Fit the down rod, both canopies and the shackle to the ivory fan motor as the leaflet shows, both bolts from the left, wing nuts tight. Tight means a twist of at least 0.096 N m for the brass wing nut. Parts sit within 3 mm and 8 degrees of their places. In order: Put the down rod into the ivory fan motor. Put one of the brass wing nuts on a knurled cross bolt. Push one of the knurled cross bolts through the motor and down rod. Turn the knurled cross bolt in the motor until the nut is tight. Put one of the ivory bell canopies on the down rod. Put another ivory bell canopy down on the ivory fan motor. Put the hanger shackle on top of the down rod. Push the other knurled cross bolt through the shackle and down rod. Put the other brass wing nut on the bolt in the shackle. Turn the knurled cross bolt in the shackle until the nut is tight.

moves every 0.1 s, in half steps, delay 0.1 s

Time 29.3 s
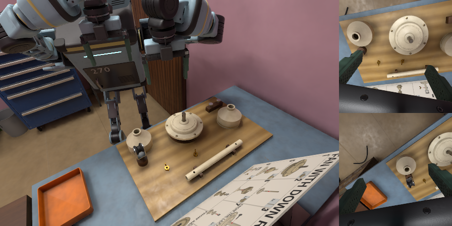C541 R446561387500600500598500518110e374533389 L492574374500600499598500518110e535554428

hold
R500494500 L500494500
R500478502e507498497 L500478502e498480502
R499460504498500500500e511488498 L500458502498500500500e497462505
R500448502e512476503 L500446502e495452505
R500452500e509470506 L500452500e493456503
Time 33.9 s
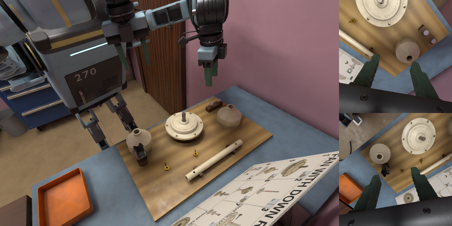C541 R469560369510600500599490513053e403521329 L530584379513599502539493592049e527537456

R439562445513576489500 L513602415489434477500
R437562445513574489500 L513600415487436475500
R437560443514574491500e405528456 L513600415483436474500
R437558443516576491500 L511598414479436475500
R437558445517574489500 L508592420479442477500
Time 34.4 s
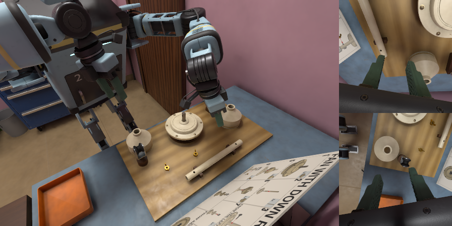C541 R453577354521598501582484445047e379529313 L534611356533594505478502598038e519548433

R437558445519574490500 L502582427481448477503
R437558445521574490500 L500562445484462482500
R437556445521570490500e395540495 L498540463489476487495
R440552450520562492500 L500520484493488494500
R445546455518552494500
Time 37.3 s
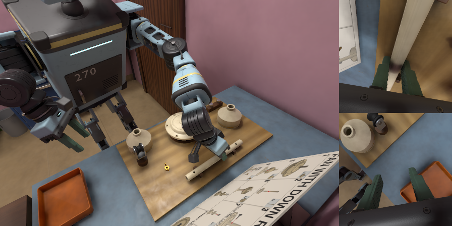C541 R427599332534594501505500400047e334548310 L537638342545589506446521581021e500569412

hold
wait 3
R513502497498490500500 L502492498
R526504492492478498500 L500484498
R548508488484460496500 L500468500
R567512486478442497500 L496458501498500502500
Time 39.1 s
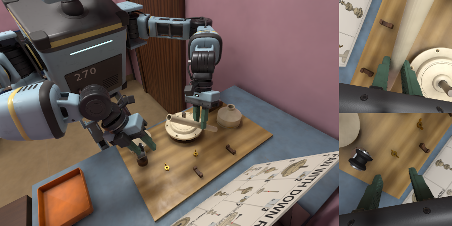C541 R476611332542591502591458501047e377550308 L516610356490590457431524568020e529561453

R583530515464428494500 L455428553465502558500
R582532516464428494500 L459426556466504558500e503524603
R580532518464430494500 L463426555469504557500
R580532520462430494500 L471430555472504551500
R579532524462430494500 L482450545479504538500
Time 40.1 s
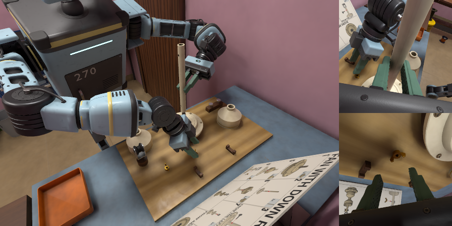C541 R514630344549587501510494599047e414561327 L503587377439542432425499567020e529572491

R502510511490484498500
R499504506
hold
hold
hold
L500502500498498500500
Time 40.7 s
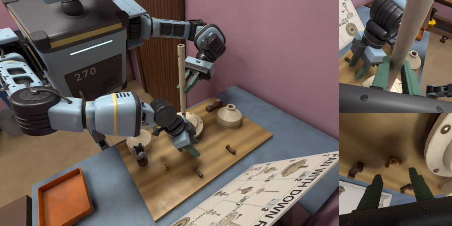C541 R515632346550587500500500600047e415563329 L503588377440542432425499566020e529572491

L500508500
L500510502500498500500
L500508500
L500508500
L500508500
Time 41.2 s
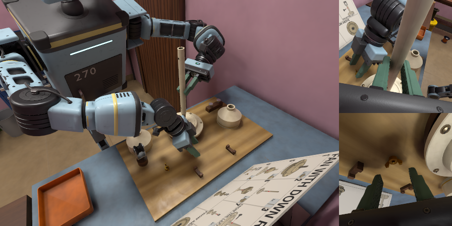C541 R515632346550587500500500600047e415563329 L503590377441542431424500565020e529573491

L502508500
L502508500
L500510500
L500510500
L500508500
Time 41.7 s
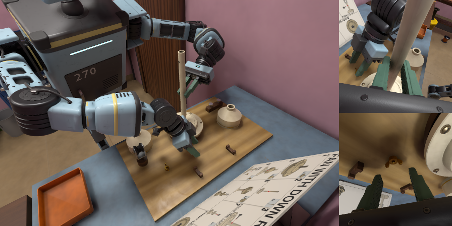C541 R515632346550587500500500600047e415563329 L504593377441542431424500565020e529574491

L500508500
L500510500
L500510500
L500510500
L500510500
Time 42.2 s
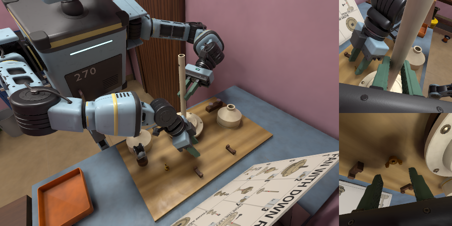C541 R515632346550587500500500600047e415563329 L504595377441542431424500565020e529575491

L500510500
L500510500
L500510500
L500510500
L500510500
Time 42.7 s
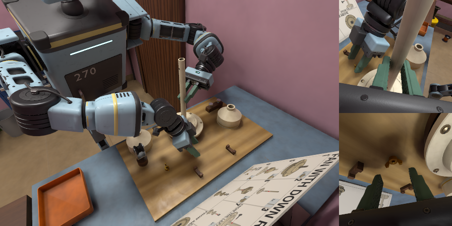C541 R515632346550587500500500600047e415563329 L504598377441542431424500565020e528577491

L500510500
L500506502
hold
L500502500
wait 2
L500500500
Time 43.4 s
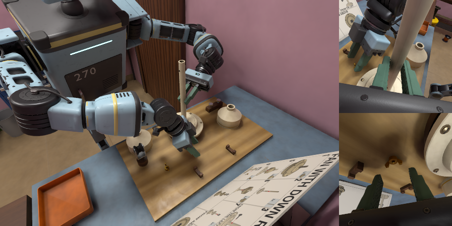C541 R515632346550587500500500600047e415563329 L504600377441542431424500565020e528578492

hold
hold
R500500500
L500500500500500500523
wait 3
R500504500 L502500502
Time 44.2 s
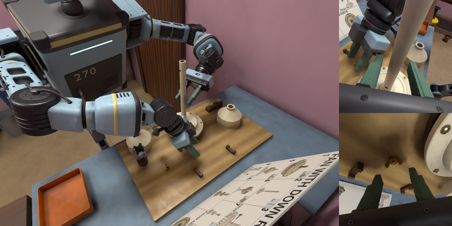C541 R515632346550587500500500600047e415563329 L504600377441542431424500565043e528578492

R500514500498498500500 L505498507
R500526500 L511494513
R500532500500498500500 L520486521500500498500
R500530500 L527484527499500494503
L535492518500500482500
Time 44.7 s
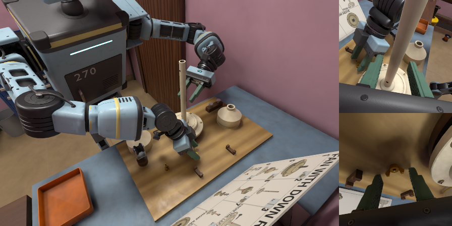C541 R515638346550587501499500600047e416566330 L507598381441542431424500565045e528576494

R500504500500500500460 L540508505504502466491
R500500498500500500460 L547532500506504446500
R500500500500500500462 L554550504507506432488
L561558520510510426500
L566560533515514423500
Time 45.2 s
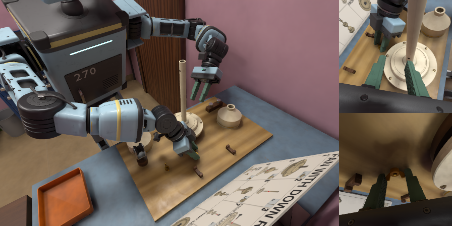C541 R515639346550587501498500600032e416567330 L519605383463567435434530569034e529572495

L566558545521518425500
L562552551527520426500
L561548557532522429500e501482504
L560544563536524432500
L558538568541526435500
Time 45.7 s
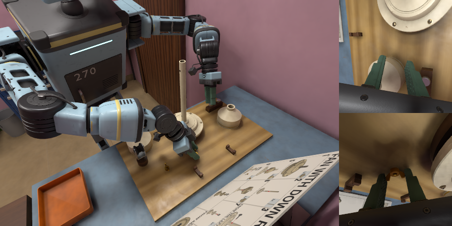C541 R515639347550587501498500600032e416567330 L536619396508590457476544587034e529568497

R500502500 L554534571544526440500
L547524572547524447500
L540516570545520455500
L529508554536514467500
L517504535525508479500
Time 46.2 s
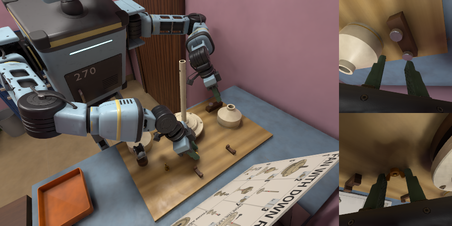C541 R515639347550587501498500600032e416567330 L549626415546588487511509599034e529567498

L507500516512504490500
hold
hold
L500504500
L500514500
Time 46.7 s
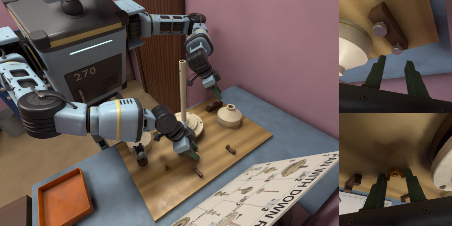C541 R515639347550587501498500600032e416567330 L550626418551585492515500599034e529567498

L500526500
L500532498
L500530498
L498518500
hold
